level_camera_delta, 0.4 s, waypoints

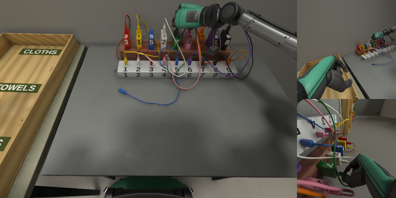R 122 319 575, -7 58 81, -99 -11 -1, 0, tips 15 36 125, 16 57 126, 7 44 64, -10 43 58, -22 41 53. L -398 268 202, 55 82 16, -11 26 -96, 13, tips 15 -28 124, 15 -67 125, 6 -44 74, -10 -40 66, -21 -39 59. Base. Head 0 48. Camera 461, 0 83 55, 100 0 0

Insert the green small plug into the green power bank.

R500499498500500500500t500507498i501493498m500500500l500500500 L500500500500500500499t500500500i500500500m500500500r500500499l500500499 B500500500 E499499
